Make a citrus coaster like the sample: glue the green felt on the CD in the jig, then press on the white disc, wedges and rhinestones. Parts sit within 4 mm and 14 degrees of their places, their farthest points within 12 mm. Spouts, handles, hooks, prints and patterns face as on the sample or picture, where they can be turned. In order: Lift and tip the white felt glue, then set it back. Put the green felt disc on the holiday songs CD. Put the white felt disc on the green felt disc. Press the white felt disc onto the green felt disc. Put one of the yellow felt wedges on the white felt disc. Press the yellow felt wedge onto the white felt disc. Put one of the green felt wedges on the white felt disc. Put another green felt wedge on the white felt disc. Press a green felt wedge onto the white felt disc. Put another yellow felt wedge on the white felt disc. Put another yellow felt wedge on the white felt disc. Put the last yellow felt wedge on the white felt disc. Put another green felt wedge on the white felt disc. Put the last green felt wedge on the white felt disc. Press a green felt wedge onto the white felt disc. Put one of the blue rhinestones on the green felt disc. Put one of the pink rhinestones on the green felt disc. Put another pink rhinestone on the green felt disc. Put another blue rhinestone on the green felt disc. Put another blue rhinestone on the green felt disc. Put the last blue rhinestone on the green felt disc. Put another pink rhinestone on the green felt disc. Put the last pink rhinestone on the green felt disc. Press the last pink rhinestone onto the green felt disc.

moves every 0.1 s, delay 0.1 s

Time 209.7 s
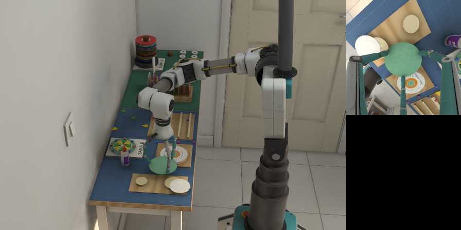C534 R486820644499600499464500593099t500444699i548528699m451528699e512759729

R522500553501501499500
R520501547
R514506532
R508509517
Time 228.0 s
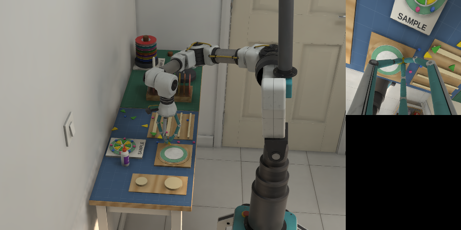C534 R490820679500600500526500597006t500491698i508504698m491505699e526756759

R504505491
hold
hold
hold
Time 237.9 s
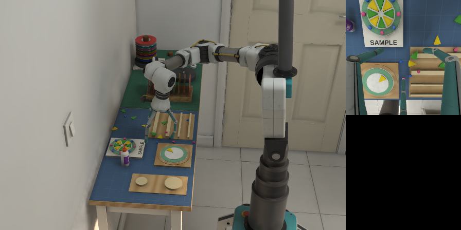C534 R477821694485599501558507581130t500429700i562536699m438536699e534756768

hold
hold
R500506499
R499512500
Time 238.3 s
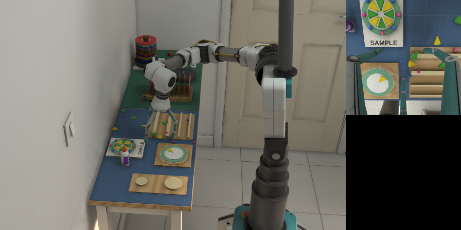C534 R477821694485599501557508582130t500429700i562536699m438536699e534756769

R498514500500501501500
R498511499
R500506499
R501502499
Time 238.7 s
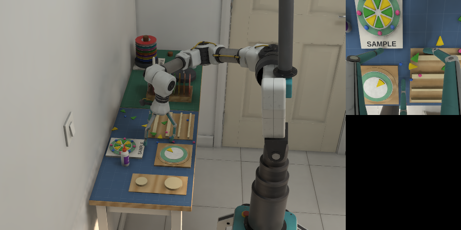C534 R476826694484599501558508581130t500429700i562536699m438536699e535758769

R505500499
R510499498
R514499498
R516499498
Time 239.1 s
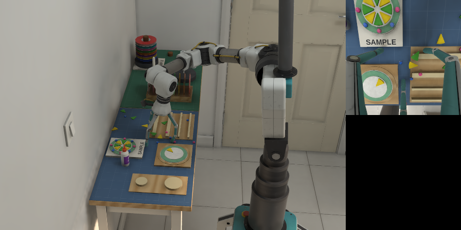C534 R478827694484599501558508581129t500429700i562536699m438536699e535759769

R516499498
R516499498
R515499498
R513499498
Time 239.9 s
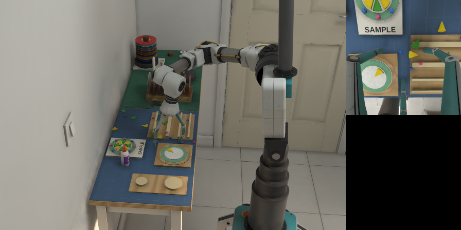C534 R486826694484599501558508581129t500429700i562536699m438536699e538759771

R503486499
R502488499
R501492499
R501495499
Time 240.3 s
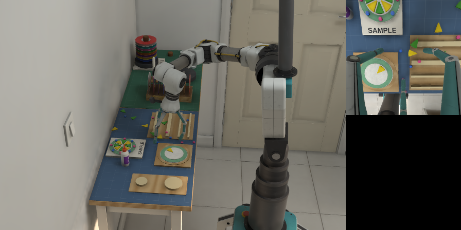C534 R487822694484599501558508581129t500429700i562536699m438536699e538757772

hold
hold
hold
R494496508t500502500i497498500m503498500
R487492518t500508500i492495500m508495500
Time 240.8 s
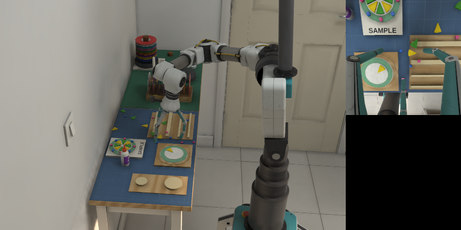C534 R487821694484599501558508581129t500429700i562536699m439536699e538757772

R477488531501500501500t500511500i489494500m511493500
R471488540501499502500t500511499i489494500m511494500
R467492546501499503500t500511500i489494501m511494501
R466498547t500512500i489494500m511494500
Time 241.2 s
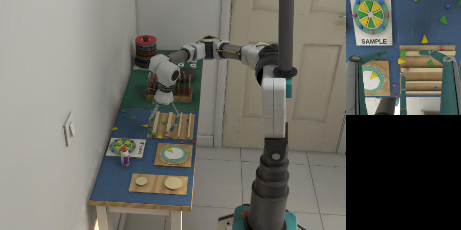C534 R478818706483599502557508581102t500442699i549528699m451528699e541754776

R468503545500500503500t500513500i489494500m510494500
R472507540t500512500i490494500m510494500
R480510528t500512500i490494500m510494500
R488510515t500512500i490494500m510494500
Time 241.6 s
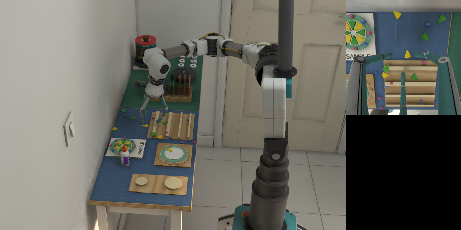C534 R466819722480598502557510582071t500458699i536521700m464521700e546753780

R495507504501500501500t500512500i490494500m511494500
R499502500t500512500i490494500m510494500
Rt500502500i499499500m501499500
Rt500510497i487492496m513492496
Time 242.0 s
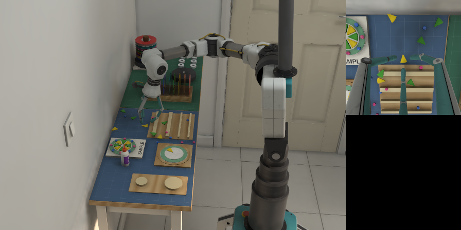C534 R464822725480598502557510582041t500474699i523513699m477513700e547754780

Rt500502500i498499500m502499500
Rt500503501i497499501m503498501
Rt500502500i496498500m504498500
R500499499t500519494i476486491m525486491
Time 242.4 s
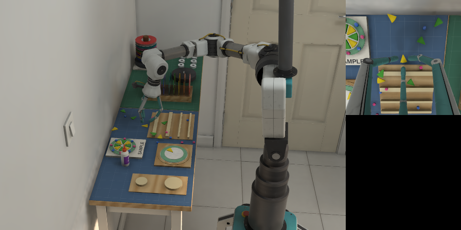C534 R464822725480598502557510582033t500477699i520511699m481511699e547754780

R499504499t500502500i498499500m502499500
R498511499t500495502i508504503m492505503
R498514499
R498512499500500501500
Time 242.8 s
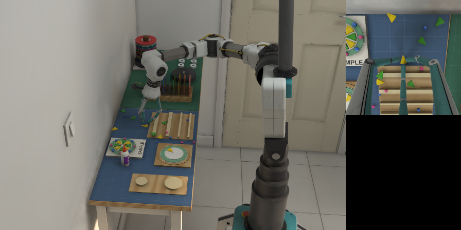C534 R464825725480598502557510582024t500480699i516509699m485509699e547754780

R498506499
hold
R498501500
R496501500
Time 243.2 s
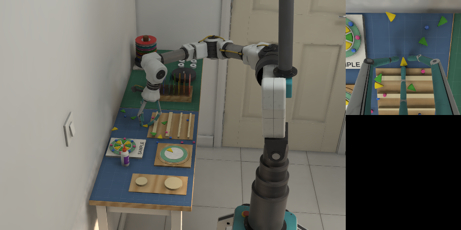C534 R463827725479598502557510582029t500479699i518510699m482511700e547756780

R494501500
R493500499
R491499499
R491499499
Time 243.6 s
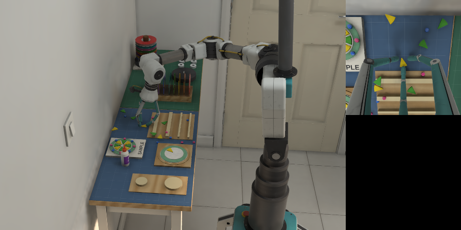C534 R460828725479598502557510582030t500479699i518510699m482511700e546756779

R493498500
R497496500
R501491499
R503487498
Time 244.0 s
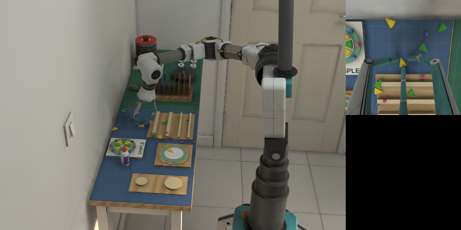C534 R458828726479598502557510582030t500479699i518510699m482511700e544756778

R504486499
R503487499
R503491499
hold
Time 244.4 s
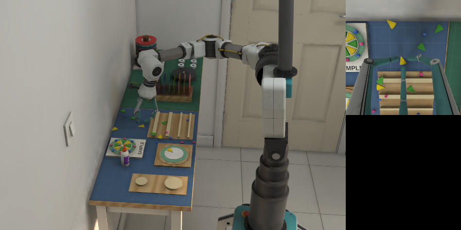C534 R459823725479598502557510581030t500479699i518510699m482511700e544754778

R501498499
hold
hold
R500493498500498499500t500498500i502501500m498501500
R498489497501494498500t500492500i507504500m493504500
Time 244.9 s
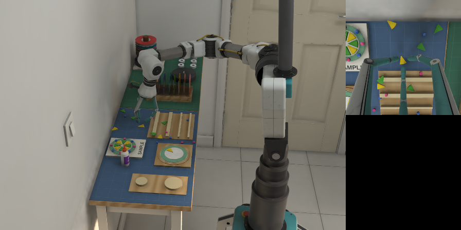C534 R459823725479598502557510582030t500479699i518510699m482511700e545754778

R491490494503482495500t500487500i511507500m489506500
R485495491504471492500t500484500i514508500m486508500
R480498488505464491500t500484500i515509500m485509500
R478499488504461491500t500483500i515509500m485509500
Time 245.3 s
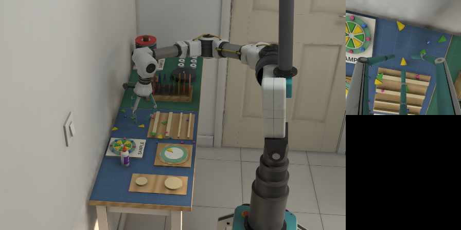C534 R455820723486599501535504593061t500462699i532518700m469518700e540752775

R478499488503460491500t500483500i515509500m485509500
R479499488502460490500t500483500i515509500m485509500
R480499489500463491500t500484500i515509500m485509500
R483501490500467493500t500484501i515509500m485508500
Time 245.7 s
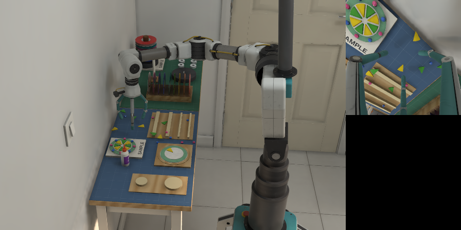C534 R448820719498600500486500599106t500440699i551530700m449530700e529750765

R488504493499477496500t500489500
R494507495500486497500
R498506498500494499500
hold
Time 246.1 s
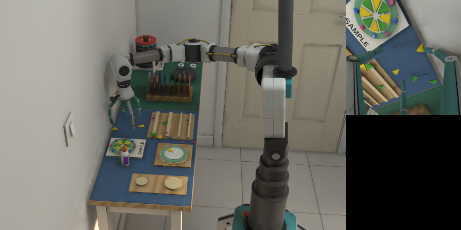C534 R444822717505600499460503592134t500426699i563537700m437536700e522749756

hold
hold
hold
R502506499
R502512500
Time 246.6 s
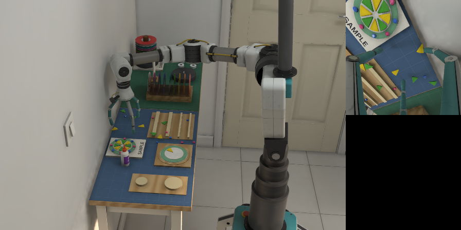C534 R444823717504600499459502591134t500426699i563537700m437536700e522749756

R502515500
R501511500
R502506499
hold
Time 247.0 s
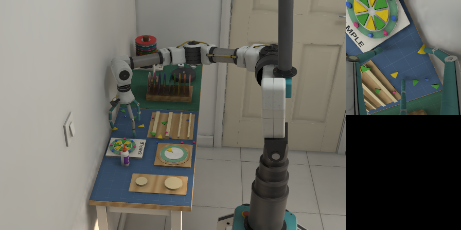C534 R444828717504600499459502591134t500426699i563537700m437536700e522752756

R506500498
R511500498i500499500
R515500498
R518499497i495496500
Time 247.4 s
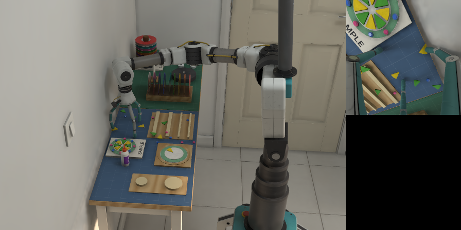C534 R446829717504600499459502591137t500426699i568540699m437536700e523752757

R518499497i494497501
R517499497i495497501
R517499498
R517499498
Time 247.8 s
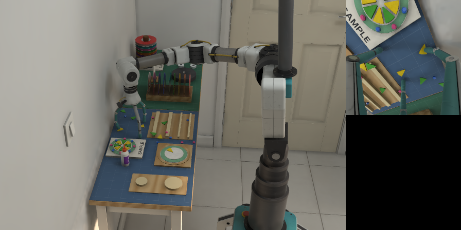C534 R452829716504600499459502591134t500426699i564537699m437536700e527753761

R518499497
R517499498i496498501
R515499498
R513499498i498500500
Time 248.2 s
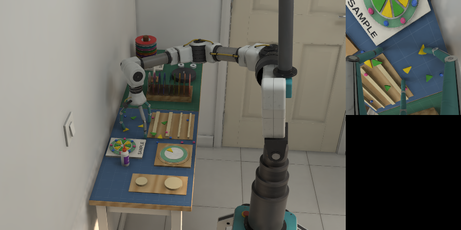C534 R458828716504600499459502591133t500426699i562536700m437536700e530753765

R509498498i499500500
R505496498
R501491499
R499487499i500500501
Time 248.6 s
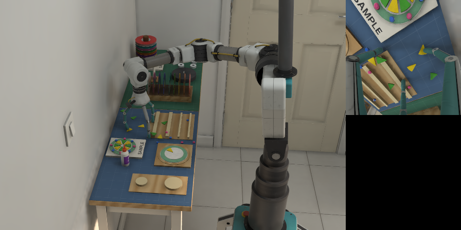C534 R461828716504600499459502591132t500426699i562536700m437536700e532754767

R500485499i502501500
R500487499
hold
hold
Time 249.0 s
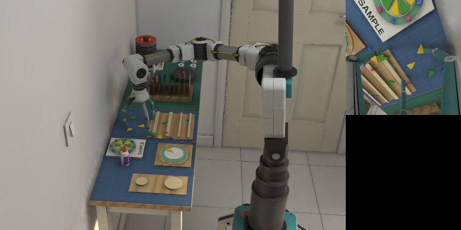C534 R461824716504600499459502591133t500426699i563536700m437536700e531752767

R501498498
hold
hold
R499492503501499500500t500503500i498499500m501499500
R497487509501498500500t500505500i497498500m503498500
